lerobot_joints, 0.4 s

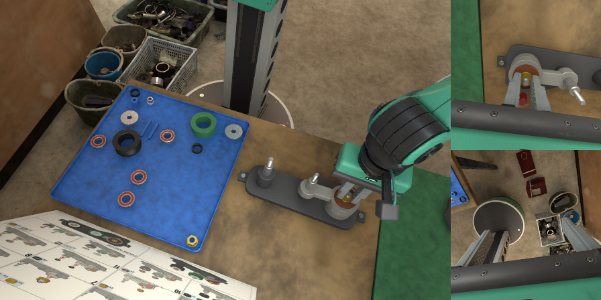R joints 117 76 -84 122 -66 113 -128, 398 -379 1162, 0 0 -100, 0 -100 0, 110. L joints 112 77 -121 114 -90 79 -140, 485 437 918, 0 0 -100, 7 -100 0, 16. Torso joints 604. Camera 822 317 1472, -48 -20 -85, -44 89 4
{"right_j1.pos": 117.0, "right_j2.pos": 76.1, "right_j3.pos": -84.0, "right_j4.pos": 122.4, "right_j5.pos": -65.6, "right_j6.pos": 112.9, "right_j7.pos": -128.3, "right_grip.pos": 100, "left_j1.pos": 111.7, "left_j2.pos": 76.6, "left_j3.pos": -120.5, "left_j4.pos": 114.1, "left_j5.pos": -89.5, "left_j6.pos": 79.1, "left_j7.pos": -139.8, "left_grip.pos": 15, "t1.pos": 604.1}

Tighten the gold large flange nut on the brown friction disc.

{"right_j1.pos": 116.9, "right_j2.pos": 76.1, "right_j3.pos": -84.0, "right_j4.pos": 122.5, "right_j5.pos": -65.7, "right_j6.pos": 112.8, "right_j7.pos": -128.3, "right_grip.pos": 100, "left_j1.pos": 111.4, "left_j2.pos": 76.7, "left_j3.pos": -120.5, "left_j4.pos": 114.0, "left_j5.pos": -89.6, "left_j6.pos": 79.0, "left_j7.pos": -149.3, "left_grip.pos": 0, "t1.pos": 604.9}
